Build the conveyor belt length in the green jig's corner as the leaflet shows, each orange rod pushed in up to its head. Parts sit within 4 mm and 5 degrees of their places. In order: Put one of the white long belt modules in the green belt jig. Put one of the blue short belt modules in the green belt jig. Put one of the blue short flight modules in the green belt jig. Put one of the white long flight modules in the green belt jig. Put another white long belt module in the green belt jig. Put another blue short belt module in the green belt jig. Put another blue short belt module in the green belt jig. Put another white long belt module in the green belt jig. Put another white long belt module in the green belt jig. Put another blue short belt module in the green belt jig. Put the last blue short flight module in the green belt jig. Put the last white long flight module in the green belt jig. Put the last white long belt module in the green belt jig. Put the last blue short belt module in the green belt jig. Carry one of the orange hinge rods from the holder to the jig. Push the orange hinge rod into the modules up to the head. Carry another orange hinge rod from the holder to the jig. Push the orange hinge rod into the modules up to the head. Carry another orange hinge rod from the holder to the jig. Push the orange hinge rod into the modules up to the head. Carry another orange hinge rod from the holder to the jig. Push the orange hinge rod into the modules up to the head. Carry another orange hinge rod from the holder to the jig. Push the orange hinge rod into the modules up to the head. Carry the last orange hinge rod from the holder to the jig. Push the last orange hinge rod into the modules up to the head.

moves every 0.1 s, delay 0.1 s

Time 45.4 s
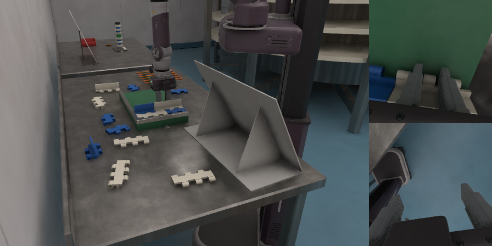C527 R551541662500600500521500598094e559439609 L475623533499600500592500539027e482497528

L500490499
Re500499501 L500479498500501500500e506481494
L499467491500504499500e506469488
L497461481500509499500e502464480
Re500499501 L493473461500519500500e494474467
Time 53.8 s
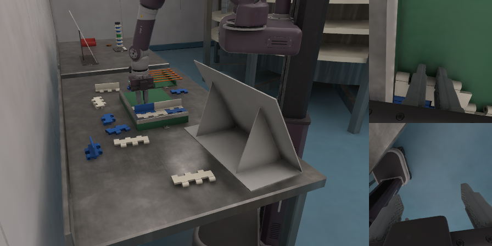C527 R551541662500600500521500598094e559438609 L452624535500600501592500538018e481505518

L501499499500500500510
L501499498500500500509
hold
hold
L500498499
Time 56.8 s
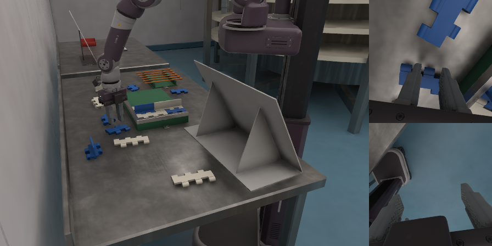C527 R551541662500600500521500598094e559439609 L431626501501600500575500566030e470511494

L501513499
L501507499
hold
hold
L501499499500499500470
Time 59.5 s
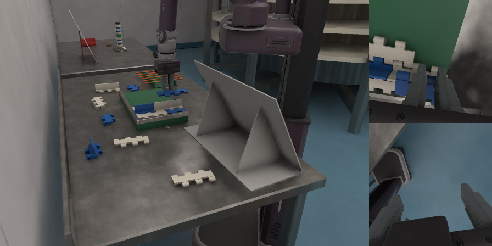C527 R552541662500600500521500598094e559438609 L481608540499600500592501539018e495484525

L506499502501501499500
hold
L500500499
hold
L500501501
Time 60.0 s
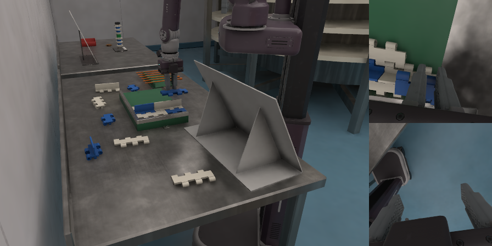C527 R551541662500600500521500598094e559438609 L483608541500600500593500538018e497484527

L498507507
L496514514
L493522521
L492527524500499501500
L494527517
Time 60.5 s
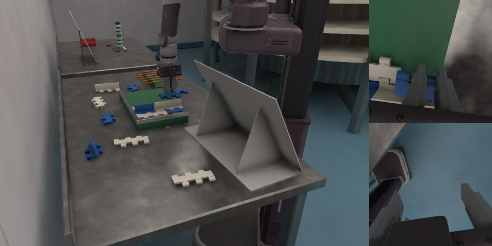C527 R552541662500600500521500598094e559438609 L481615548501600500593500538018e496491531

L497522507
L499512499
L500505494
L501500492
L503500490
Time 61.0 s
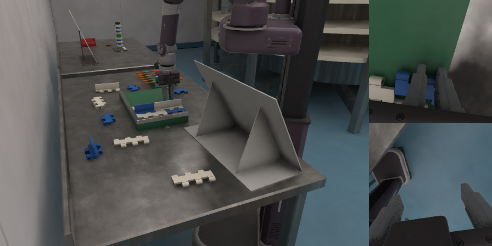C527 R551541662500600500521500598094e559438609 L479623550500600500592500539018e495501533

L504499490
L504499490
L503499493
hold
hold
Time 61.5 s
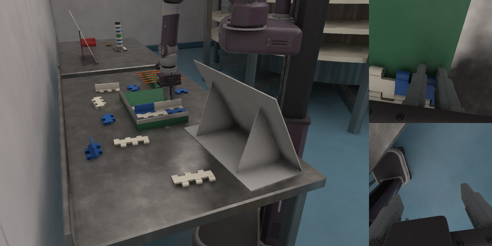C527 R551541662500600500521500598094e559438609 L480623547500600500592500539018e495500532

hold
L500499499500500500510
hold
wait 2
L501495499
L501486499
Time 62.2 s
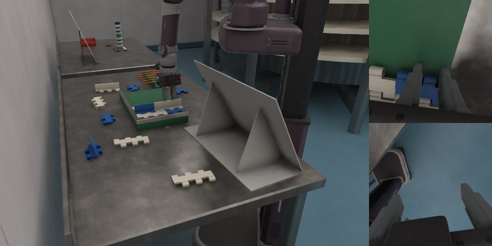C527 R551541662500600500521500598094e559438609 L480623546500600500592500539028e495500532

L499474497501503500500
L496462492501507500500
L488464481500517500500
L478478466499531500500
L471491454499542499500
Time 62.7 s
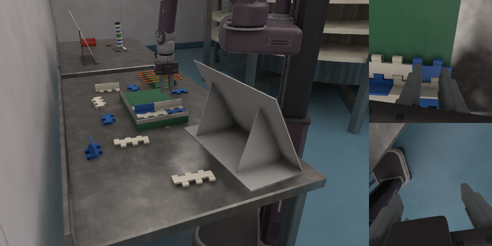C527 R552541662500600500521500598094e559438609 L477609542499600501598501522028e495487527

L468497450500546499500
L467500450500547500500
L467501450499547501500
L468500450499547501500
L468500450500547500500
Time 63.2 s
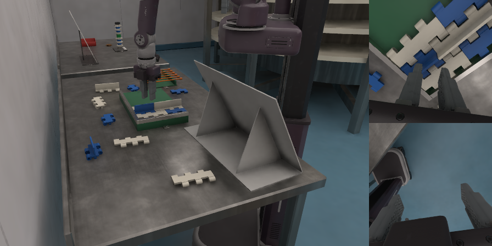C527 R551541662500600500521500598094e559439609 L460608517500600501583501444028e483485509

L468500451500546500503
L468500452499545501500
L474501459499538501500
L482500470499527501500
L490500482499515501500
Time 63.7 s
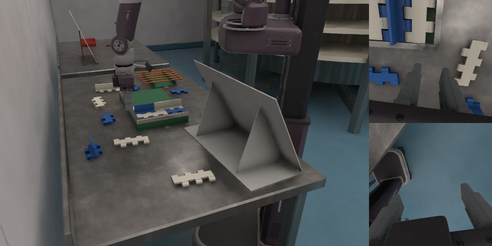C527 R551541662500600500521500598094e559439610 L445608494500600501522501402031e475488491

L496499492499507501500
L500499498500502500500
hold
L500500499
hold
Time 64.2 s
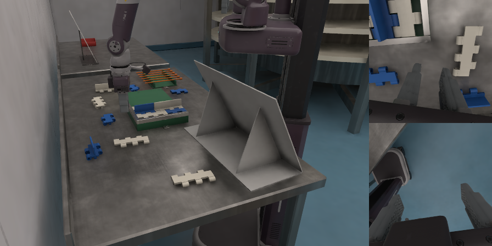C527 R552541662500600500521500598094e559439609 L443608491500600501513501401031e474489488

B502498502
B507491507
B513480514
B520470522
B527461529
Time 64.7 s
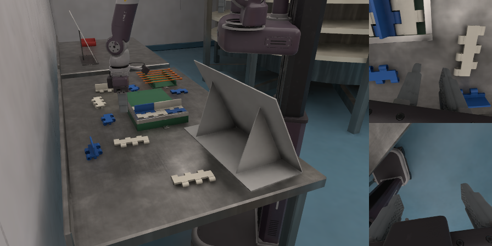C527 R547540664500600501519499598094e555439613 L442608491500600501515501401031e473489490

B533454535
B537449539
B540446542
B540446542
B538447541
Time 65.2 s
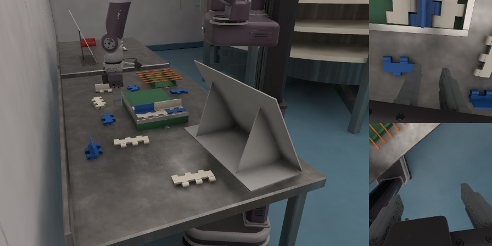C527 R513541691500600500505500600094e531439638 L433608505500600500529501404031e465489505

B535451538
B532456534
B527464528
B519473521
B512482513
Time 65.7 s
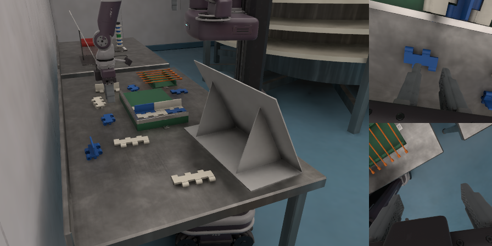C527 R480541709500600500493500600094e504438658 L424608514500600500540500408031e456489518

hold
hold
hold
hold
hold
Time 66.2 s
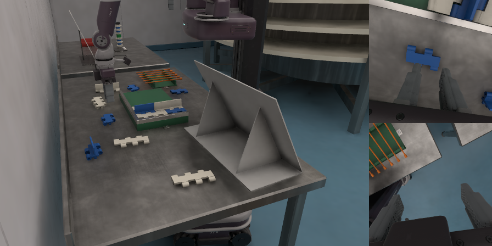C527 R477541709500600501491499600094e499438662 L424608514500600501541501409031e454489521

hold
hold
hold
hold
hold
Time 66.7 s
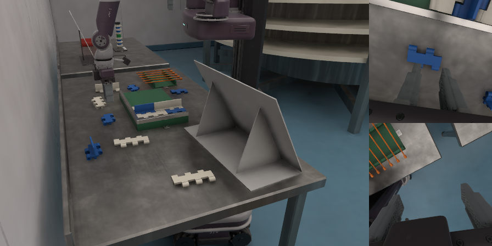C527 R476541710500600500491500600094e499439662 L423608515500600500541500409031e454489521

L501501500
L503509501
L506519503
L509530504
L510536505
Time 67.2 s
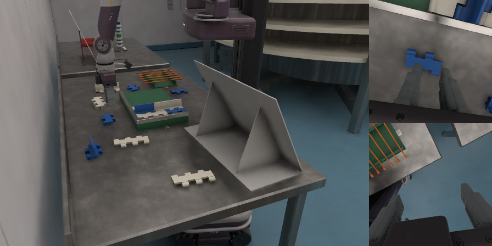C527 R476541710500600500491500600094e499439662 L425614516500600501541500409031e453492521

L508534504
L505529502
L503522501
L502516500
L501508499
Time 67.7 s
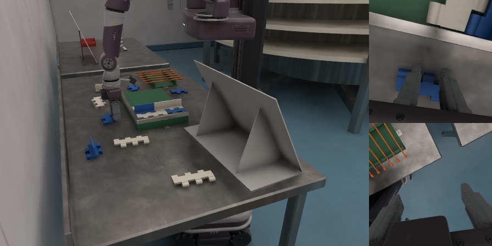C527 R477541710500600500491500600094e499439662 L427629518500600501541500409031e451507522

L501503499
hold
hold
L501499499500500500469
hold
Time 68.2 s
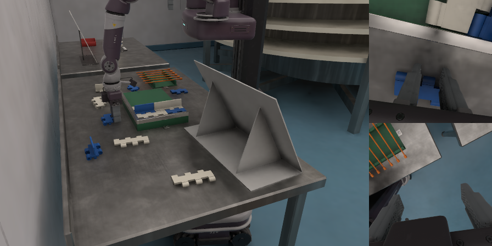C527 R477541710500600500491500600094e499439662 L427631517500600501541501409025e451509522

hold
hold
L501499500
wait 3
L501491499
L500481499
L500469499
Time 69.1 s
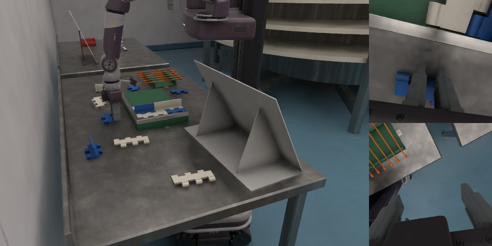C527 R476541710500600500491500600094e499439662 L427629517500600500541501409018e451508522

L502461500500498500500
L506458503500492500500
L510460508500483499500
L517473514500471499500
L522487519500462499500
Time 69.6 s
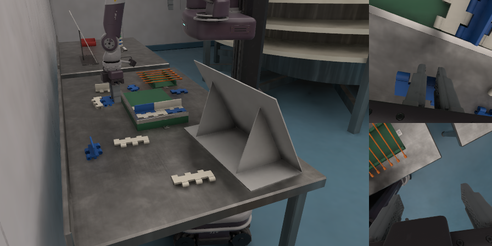C527 R477541710500600500491500600094e499439662 L430609520499600500556500417018e454489523

L525497521501457499500
L525500521501456499500
L525501520500457500500
L526502521500457500500
L525501521500457500500
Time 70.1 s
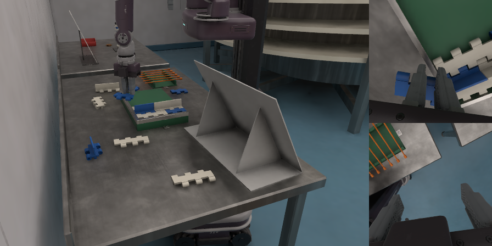C527 R476541710500600500491500600094e499439662 L441608530500600500596500472018e457484531

L524501519500458500500
L519501515500467500500
L513500510500478500500
L507499505500489500500
L502499501501496500500
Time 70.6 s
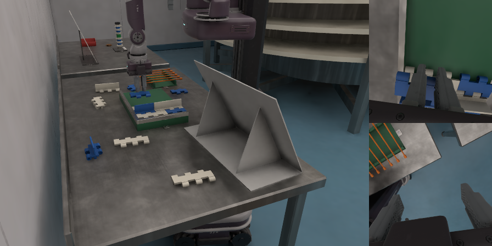C527 R477541710500600500491500600094e499439662 L451609539500600500594500535018e460484539

hold
hold
hold
L499506507
L495514515
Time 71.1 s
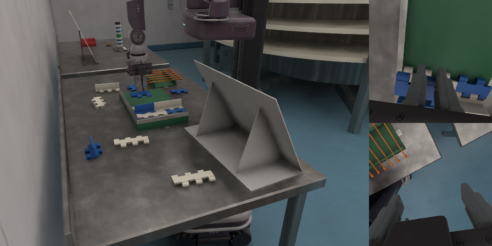C527 R477541710500600500491500600094e499439662 L451609540500600501592500538018e462484539

L492521522
L490525523
L493524514
L496520503500500501500
L500511494
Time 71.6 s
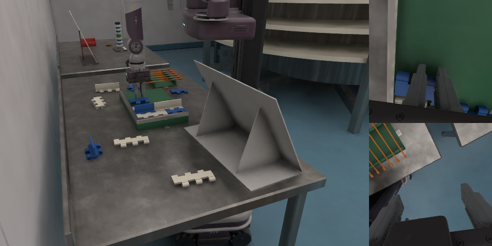C527 R476541710500600500491500600094e499439662 L448621549500600500592500538018e457494547

L504504489
L505500488
L506500490
L504500494
hold
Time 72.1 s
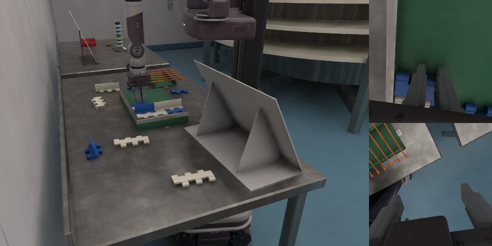C527 R477541710500600500491500600094e499439662 L449624545500600500593500538018e459498544

hold
hold
hold
hold
L501499499500500500510
hold
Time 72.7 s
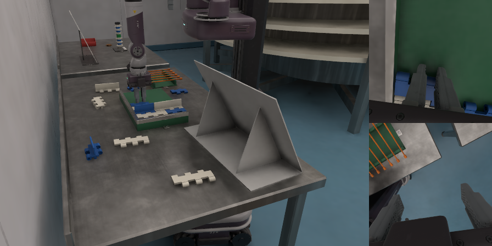C527 R477541710500600500491500600094e499439662 L449624544499600500593501538018e459498543

hold
L501500499
L501495499
L501485499
L502473496
L504462490
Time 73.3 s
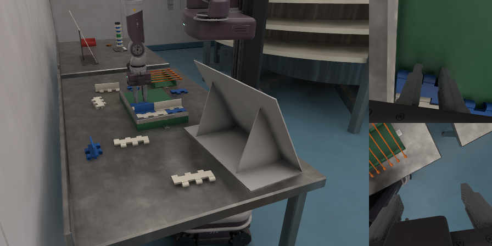C527 R476541710500600500491500600094e499439662 L449621544500600500593501538028e459495543

L510465475
L519481456500501499500
L525495442
L528502437500501500500
L528504437500501500500
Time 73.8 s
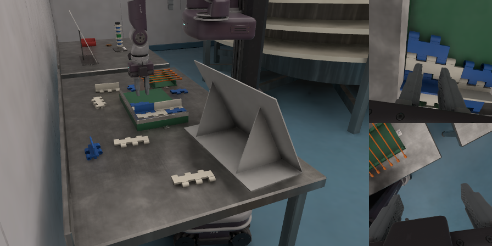C527 R477541710500600500491500600094e499439662 L455608528500600500593500537028e465483529

Re500500501 L529504439500501500500e522505449
Re500500501 L529504439e522505449
L529505438500501500500e520505449
Re501500498 L529505437e522506451
Re500499499 L528505436499501500500e526507456
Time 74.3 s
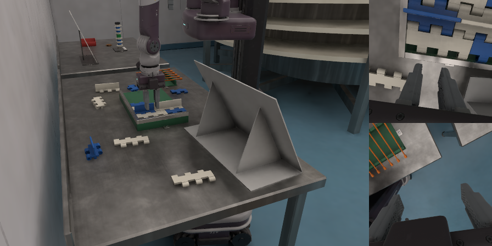C527 R477541710500600500491500600094e499439662 L469610496500600501594500535028e480485504

L528504436
L528504436
L528504436499501499500
L527504436
L527504436499501499503
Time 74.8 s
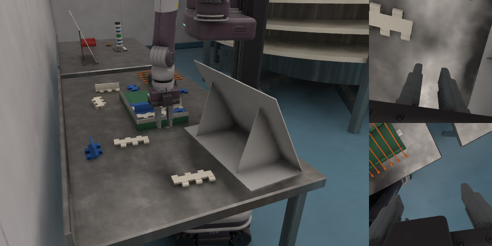C527 R477541710500600500491500600094e499439662 L483612464499600501594501534028e494490483

L527504436
L527504437498501499500
L526503437
L523503445499501500500
L517502460499501500500
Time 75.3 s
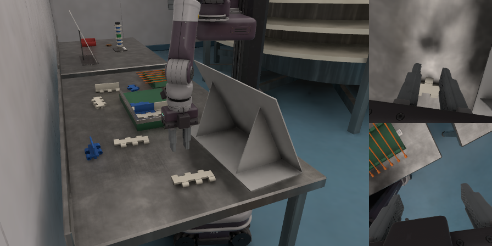C527 R477541710500600500491500600094e499439662 L495614434500600501595500533031e506500469

L510501477
L505500490
hold
hold
hold
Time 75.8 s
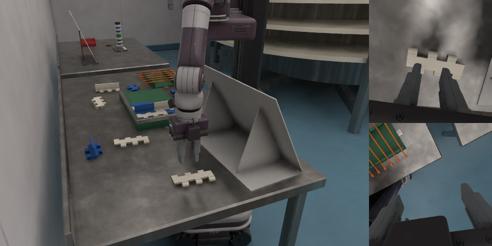C527 R477541710500600501491499600094e499439662 L502615420500600500595500532031e510506465

hold
hold
L499499501
hold
hold
hold
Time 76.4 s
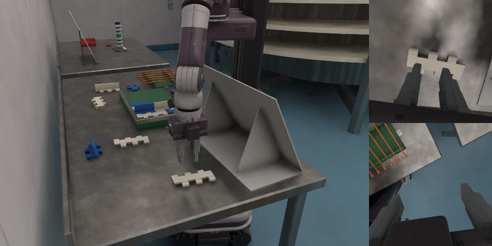C527 R477541710500600501491499600094e499439662 L501615420500600500595500532031e510506465

L499510506
L498521511
L498528513
L499528510
L499525507
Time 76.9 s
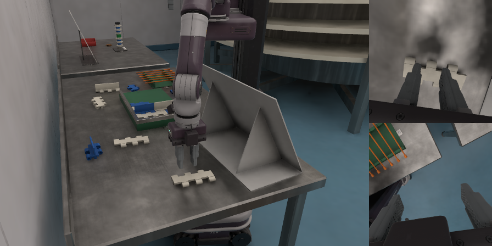C527 R477541710500600501491499600094e499439662 L501623423500600500595500532031e509511465

L500520503
L500510500
hold
L500499501
hold
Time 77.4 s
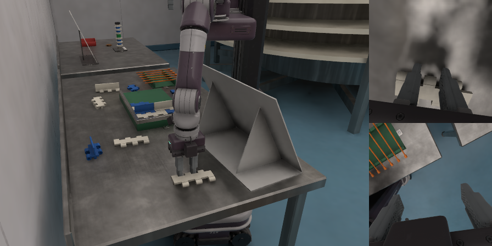C527 R477541710500600501491499600094e499439662 L500631425500600500595500532031e508518465

hold
L500499500500500500469
hold
hold
hold
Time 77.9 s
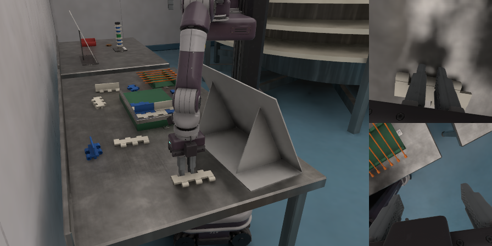C527 R477541710500600501491499600094e499439662 L500631425500600500595500532018e508518465

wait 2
L501489500
L501478500
L500465499
L499456503
L496454513
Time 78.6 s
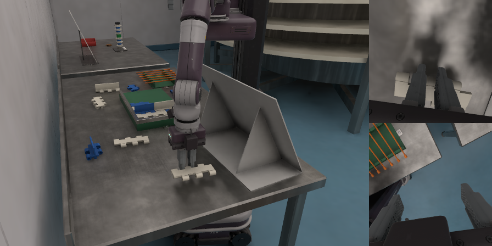C527 R477541710500600501491499600094e499439662 L500624425500600500595501532018e509511466

L492460527
L486475545
L481490559501499500500e485475528
L479498567
L479500567501499500500
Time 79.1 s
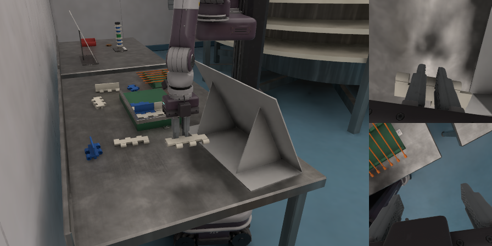C527 R477541710500600501491499600094e499438662 L495608441500600499595501532018e504490475

L480500567
L480500567501499500500
L480500567
L480500567501499500500
L480499567
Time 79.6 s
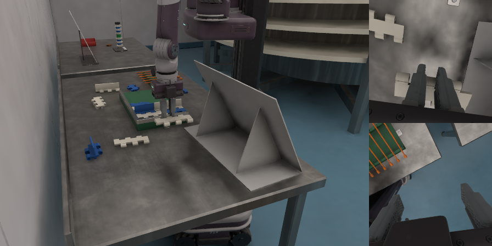C527 R477541710500600501491499600094e499438662 L484608472500600499594500534018e493484490

L480500566501499500500
L482500566
L484500565501499499500
L486500566501499500500
L491500567501499501500
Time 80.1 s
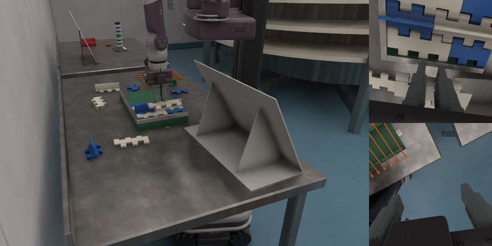C527 R476541710500600501491499600094e499438662 L473608510501600499593500536018e477482512

L495501567502499501500
L498501564
L499501551502499500500
L500500535
L499500517
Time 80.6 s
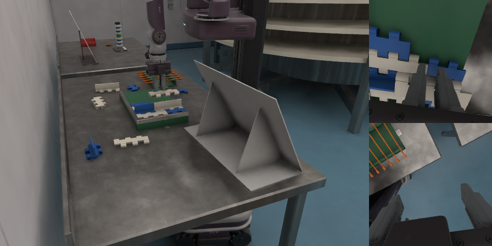C527 R477541710500600501491499600094e499438662 L471609540500600499593501537018e478483542

L499499505
hold
hold
L501500500
hold
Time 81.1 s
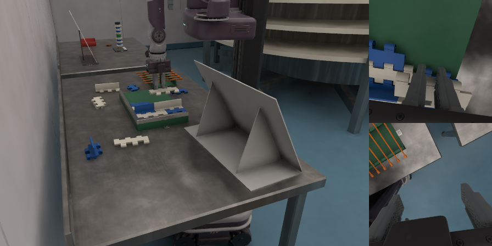C527 R477541710500600500491500600094e499438662 L470609547500600500593500538018e479484545

L499503504
L496509511
L494517518
L492523524
L492525522
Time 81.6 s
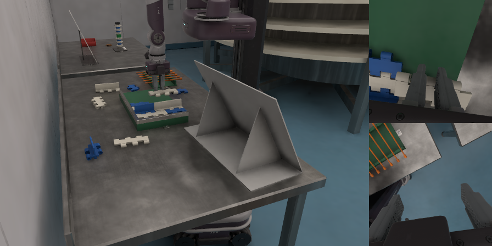C527 R477541710500600500491500600094e499438662 L469614551500600500593500538018e477488549

L495523513
L498516503
L499508496
L500502492
L502500491
